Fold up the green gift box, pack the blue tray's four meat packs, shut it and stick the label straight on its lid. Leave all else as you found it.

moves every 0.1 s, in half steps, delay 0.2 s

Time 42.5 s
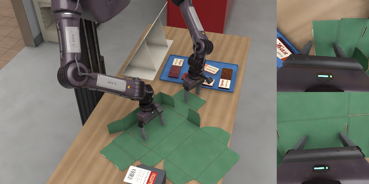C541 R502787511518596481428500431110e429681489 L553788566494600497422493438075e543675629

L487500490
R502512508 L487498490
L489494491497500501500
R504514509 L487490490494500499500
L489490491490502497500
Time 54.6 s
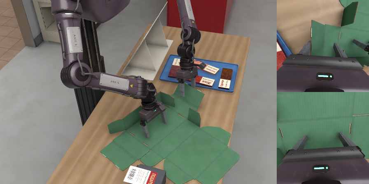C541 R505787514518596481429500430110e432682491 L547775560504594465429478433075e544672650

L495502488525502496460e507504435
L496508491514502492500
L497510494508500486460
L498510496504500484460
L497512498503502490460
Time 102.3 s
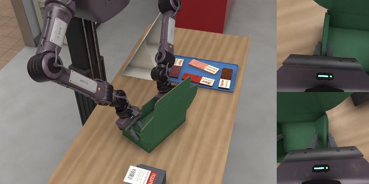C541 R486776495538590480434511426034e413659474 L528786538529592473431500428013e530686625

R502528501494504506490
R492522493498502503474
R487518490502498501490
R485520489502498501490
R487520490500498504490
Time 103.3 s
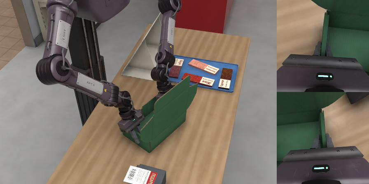C541 R486781494531591472430503429019e418665476 L528786538529592473431501428013e529686625

R491518495497500505491
hold
R491518495500498504492
R493518496500498504492
R494516499499500502494
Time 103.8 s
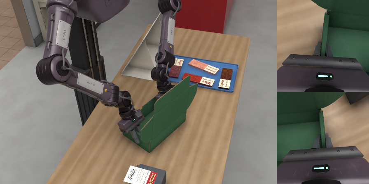C541 R485782493530591471430501429014e418665476 L528786538529592473431501428013e529686625

R497512501500500500495
R497512501502500501495
R497512501502498501495
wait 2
R496520502502500501509
R498528503
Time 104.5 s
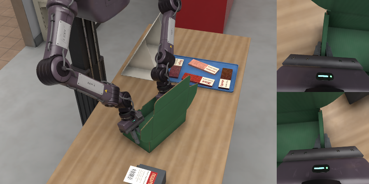C541 R485782493529591471430500429009e418665477 L528786538529592473431501428013e529686625

R498534503
R498538503
R501524503
R500518500
hold
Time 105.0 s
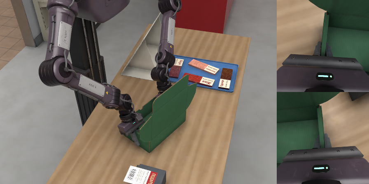C541 R485786493528592472430500429010e419667478 L528786538529592473431501428013e529686625

R500518500498500496510
R500516500498500496503
R500516500
Re512506502
hold
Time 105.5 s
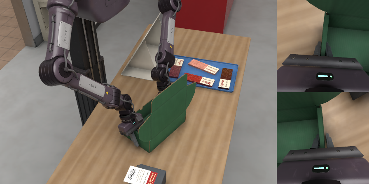C541 R485786493528592472430500429020e419667478 L528786538529592473431501428013e529686625

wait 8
R500514500
R500512500
R500510500
R500510500497500498500
hold
hold
R500468500497500498527 L503460502498502496527e520486514
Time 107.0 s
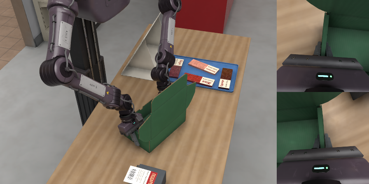C541 R485786493528592473430500429012e420667477 L528786538529592473431500428013e530686625

R500426500 L502408501498504496500e531478534
R502402501498502496500 L498378499e526482540
R498398503 L492378507e509494537
R496398502 L485378510e490508533
R499406502 L480380511500500500500e466524527
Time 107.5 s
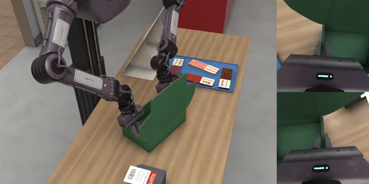C541 R485770493529592472430500429013e415659474 L528767538529591472430501429018e534683632

R499444502 L479384513e433542517
L479384513
R500500500 L477384512
L479384516499500497500
L478384522
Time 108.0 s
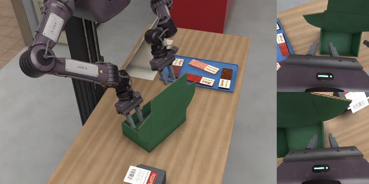C541 R485755493529591471430500429039e408650471 L522735540529591471429500430040e519692638

L480388523501498498500
L490428517
L500474509503498499500
hold
hold
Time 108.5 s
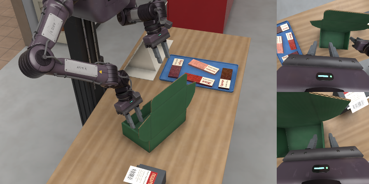C541 R484755493529591472430500429039e409650471 L516710544529591471429500429040e477699628

hold
hold
R495498504 L497498505
R495500504 L498498508
L499498506
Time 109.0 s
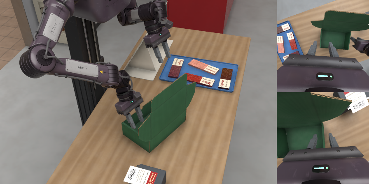C541 R485755493529591472430500429039e409650471 L517710544529591472430501429040e477698627

hold
hold
hold
B499501499
B494505489
B485511473
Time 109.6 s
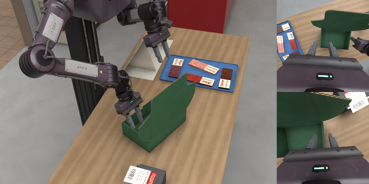C541 R484755493529591472430500429039e408650471 L517709544529591472430501429040e477698627

B477519457
B470525445
B466528437
B466528436
R503500499 B469526441
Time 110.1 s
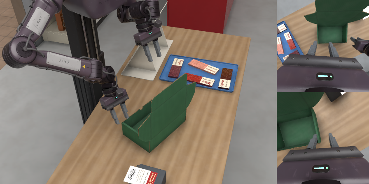C541 R464755502524591468420500440039e390650488 L504709548525591468420501440040e477698635

L507502495500500500500 B475522451
L506502494 B482515465
B491507483
hold
hold
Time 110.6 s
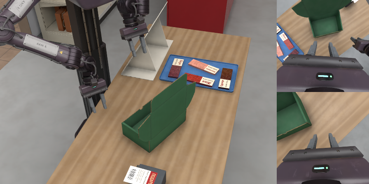C541 R442754518518591463410500456039e364650520 L490709556519591464410501456040e479698646

hold
hold
hold
hold
hold
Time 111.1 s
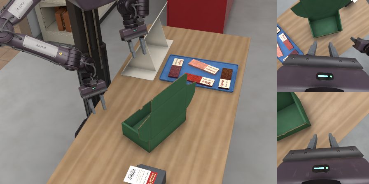C541 R442755517518591464410500456039e363650521 L490710555519591464410501456040e479699646

hold
hold
hold
R500504504e500506500 L500506504e501506498
R500518504e500520500 L499520506e501520498
